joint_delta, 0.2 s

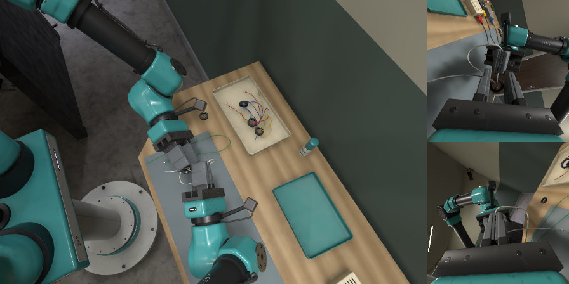R joints 17 35 107 85 80 90, 563 -193 174, 32 93 15, 54 -5 -84, 0. L joints -20 45 101 92 52 92, 540 -163 164, 6 -98 -17, -58 -17 79, 28. Camera 528 -335 686, 16 34 -93, 89 -45 -1

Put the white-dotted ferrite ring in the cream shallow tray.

R508520499507563394501 L497493511516484400474
